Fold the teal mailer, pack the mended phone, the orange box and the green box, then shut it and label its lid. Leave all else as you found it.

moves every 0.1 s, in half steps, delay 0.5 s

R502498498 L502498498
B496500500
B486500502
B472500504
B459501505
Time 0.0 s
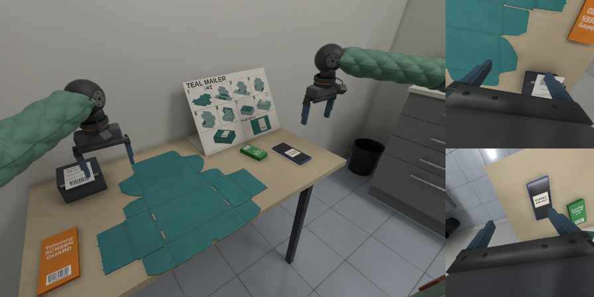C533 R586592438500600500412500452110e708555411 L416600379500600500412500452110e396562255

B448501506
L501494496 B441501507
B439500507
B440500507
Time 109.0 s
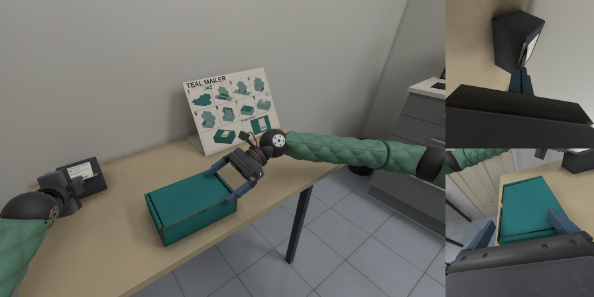C533 R494608365420536452448497585110e662605386 L392606374481537591478408533001e424598200

L553452481
L573460469e498490478
L587468456498502500500e498490468
L601476447e499498457
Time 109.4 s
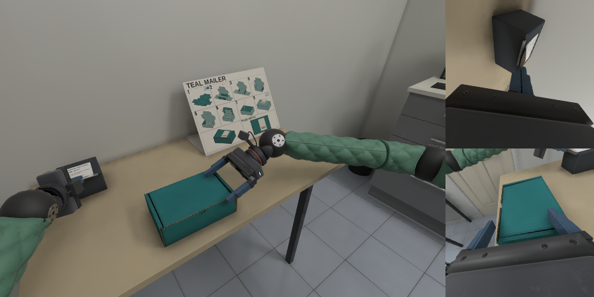C533 R493608365420536452448497585110e662605386 L394603372481539590477409534000e424596198

L612482438500504500500e501502455
L614484438e501500457
L616484438e502500459
L618484437500504498500e501496465
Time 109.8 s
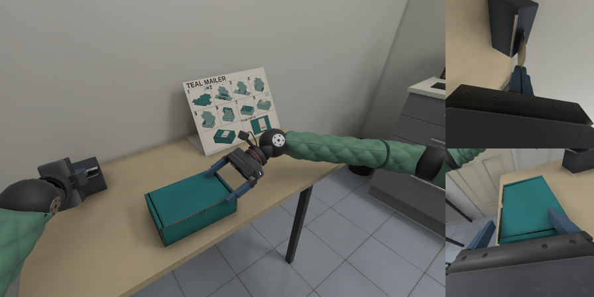C533 R493608365420537452448498585110e662605386 L403595368481540590477409535000e423594194

L616486440
L612484451500504500500
L610488468
L600492498
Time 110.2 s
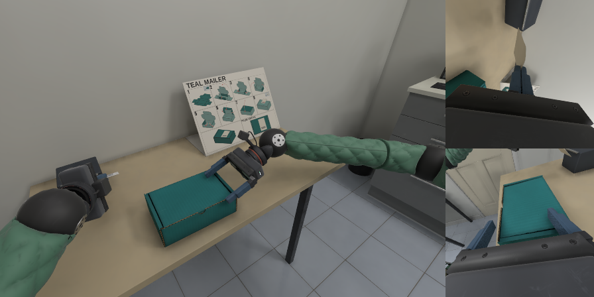C533 R493608365420537452448498585110e662605386 L426591356482540590477409535000e423592183

L593496526
L588500550
L581502559
L583500565
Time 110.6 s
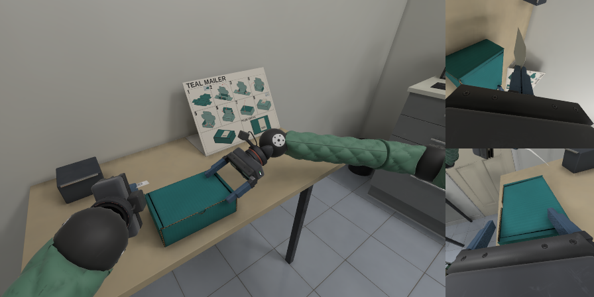C533 R494608365420537452448498585110e662605386 L452588343484539591478409536000e423592176

L574500561e513522605
L548498537
L518496511
hold
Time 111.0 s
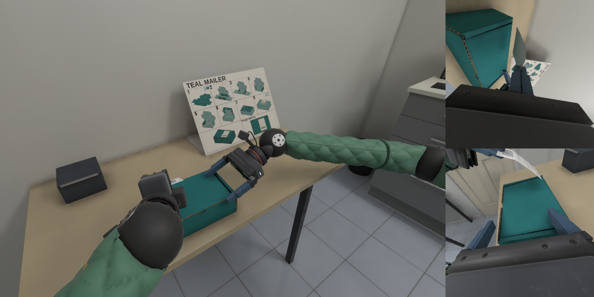C533 R493608365420537452448498585110e662605386 L471588349485540590478409536000e424597194

hold
hold
hold
hold
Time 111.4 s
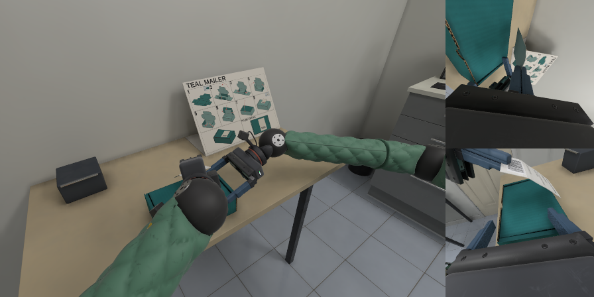C533 R493608365420536452448498585110e662605386 L483588359484540590478409536000e425600208

L502498500
L500498498
hold
hold
L504498499
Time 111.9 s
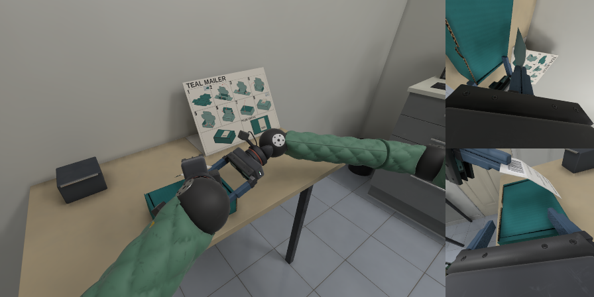C533 R494608365420537452448498585110e662605386 L483588359485540591478409536000e425600208

hold
L504506501
L506522501
L508534500
L507532496
L509526492
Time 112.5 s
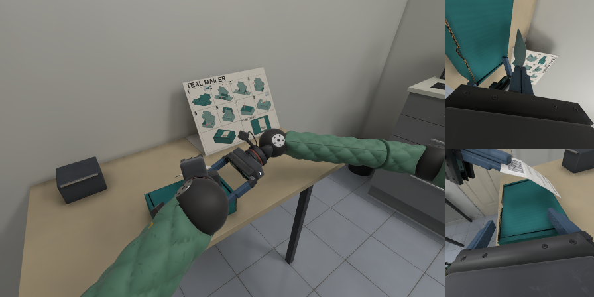C533 R493608365420537452448498585110e662605386 L483588359485540591478409536000e425600208

L510526488
L508524488
L508524488
L510522490
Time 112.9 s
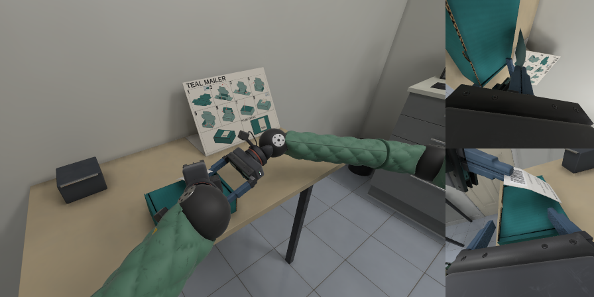C533 R493608365420537452448498585110e662605386 L484594359485540591478409536000e426603207

L509520492
L507518493500500500510
L507518494500500500509
L505512497
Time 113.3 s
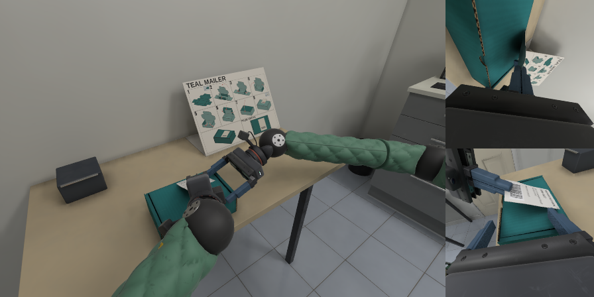C533 R493608365420537452448498585110e662605386 L485599357485540591478409536000e426605205

L504504499
hold
hold
L502498500
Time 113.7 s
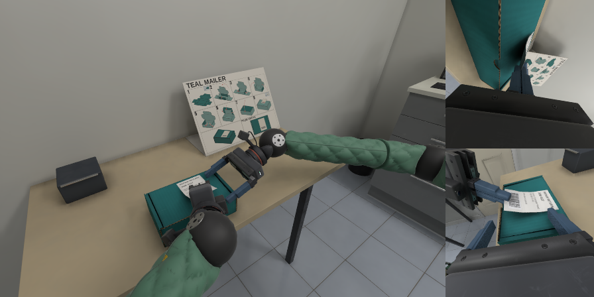C533 R493608365420537452448498585110e662605386 L486604356485540591478409536000e427608203

hold
hold
hold
L506488480498500500500
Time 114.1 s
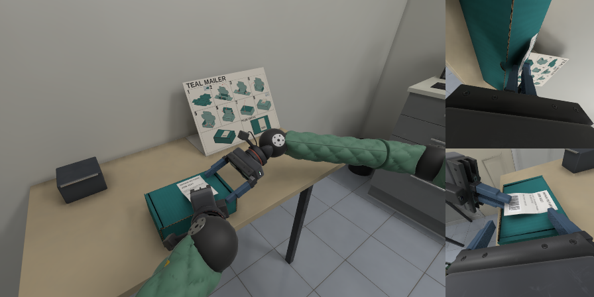C533 R493608365420537452448498585110e662605386 L486606355485540591478409536008e427609203

L507480466491498498500
L505480473478496494500
L499486494465494491500
R502502502497500496500 L495492513451490488500
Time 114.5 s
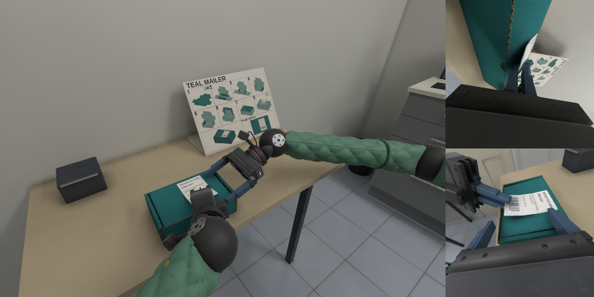C533 R493608365420537452448498585110e662605386 L486606355485540591478409536008e427609203

L493494524442488483500
L493494526437490482500
L493494526437490482500e519450613
L493494526440488484500
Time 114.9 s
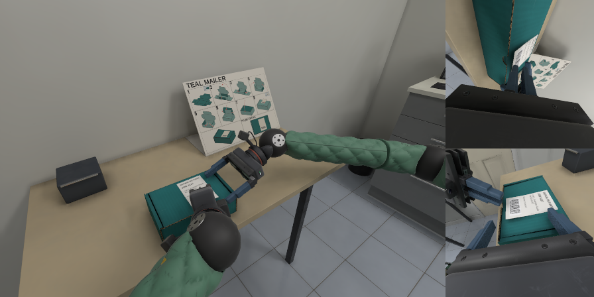C533 R494608365420537452448498585110e662605386 L486603351484552584473416547008e426603204

L493494526440488484500
L493498524442490485500
L493502524449492488500e532464587
L492516520463492491500e522460559
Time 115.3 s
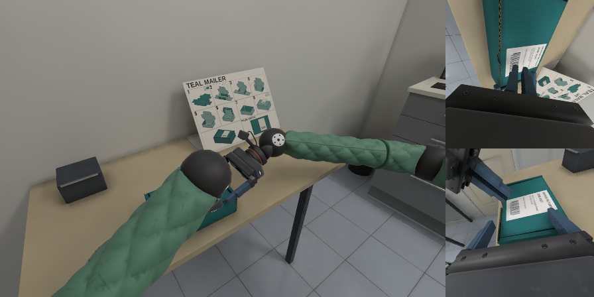C533 R493608365420537452448498585110e662605386 L484603356488584552460448575008e427593225

L491528516478494494500e516482538
L493534507491498498500
L497532505
L500518500
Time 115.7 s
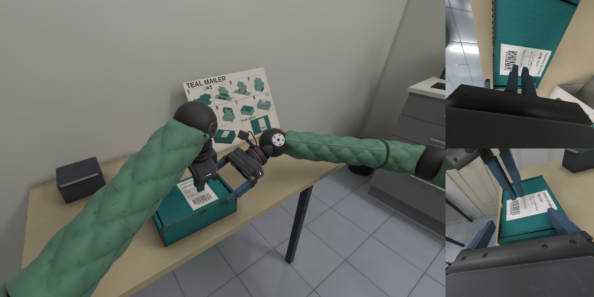C533 R494608365420537452448498585110e662605386 L482603361496599513450487586008e433585245

L502504500
L502494500
L502482500500500500536
L502482498
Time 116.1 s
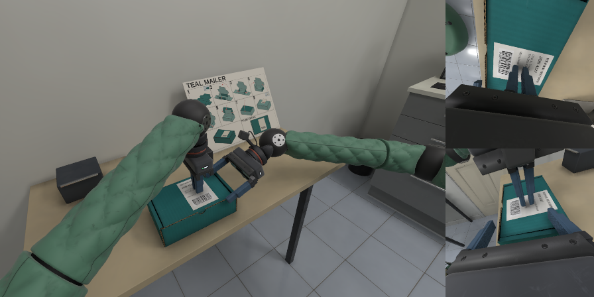C533 R494608365420537452448498585110e662605386 L481610364498600503448497585008e435583249

L502488498
hold
hold
hold
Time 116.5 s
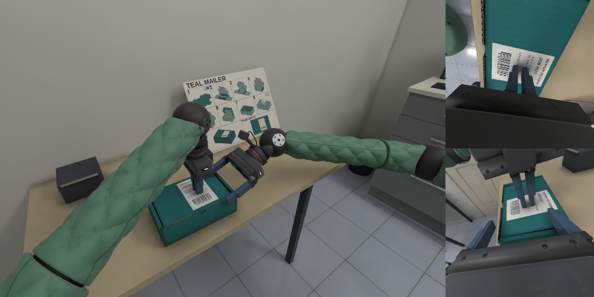C533 R494608365420537452448498585110e662605386 L481609364498600503448497585008e435583249

L502500498
L502510498
L502518500
L500514500
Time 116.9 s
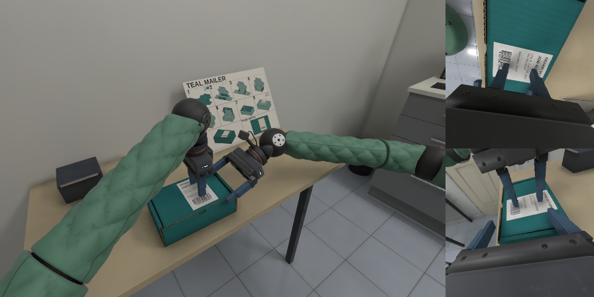C533 R494608365420537452448498585110e662605386 L481608364498600503448496585044e435582249

hold
L500494498
L500482498500500500540
L502482500
hold
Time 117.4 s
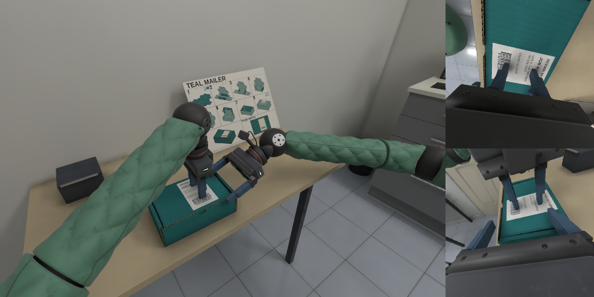C533 R494608365420537452448499585110e662605386 L481610364498600503448496585044e435583249

hold
L500498498
L500508498
L502518498
L502514498
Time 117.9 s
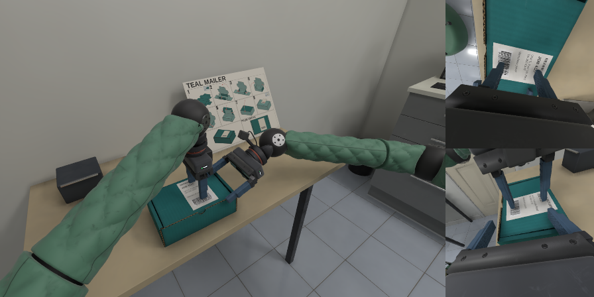C533 R494608365420537452448498585110e662605386 L481608364498600503448497585084e435583249

hold
hold
R507478503 L500478498e501478506
R514452507499500496500 L497450495e498446502
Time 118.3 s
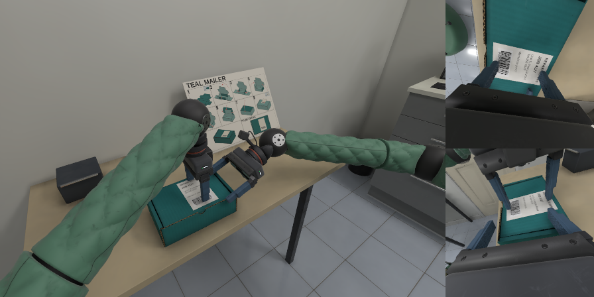C533 R494608365420537452448498585110e662605386 L481609364498600503448497585084e435584249

R531436512501500496500 L490432480e491440487
R548442517505500495500 L480434463e487462476
R567454527509500494500e515488503 L465444446e481466455
R577454537511500494500e557462501 L452446434e477454435
